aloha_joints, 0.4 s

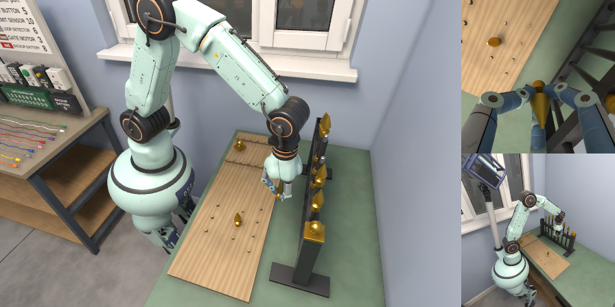R joints 12 17 106 4 51 -14, 449 -85 227, 1 3 -100, 100 0 1, 11, tips 0 -11 146, 13 8 146, -12 7 147. Torso joints 304. Base. Camera 488 -555 787, -27 70 -67, 95 32 -5
[0.204, 0.291, 1.853, 0.063, 0.899, -0.239, 0.08, 0.000, -0.011, 0.146, 0.013, 0.008, 0.146, -0.012, 0.007, 0.147, 0.304, 0.000, 0.000, 0.000]

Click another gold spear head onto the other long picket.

[0.154, 0.270, 1.546, 0.065, 1.244, -0.122, 0.00, 0.000, 0.002, 0.139, -0.006, -0.002, 0.134, 0.009, -0.005, 0.133, 0.304, 0.000, 0.000, 0.000]
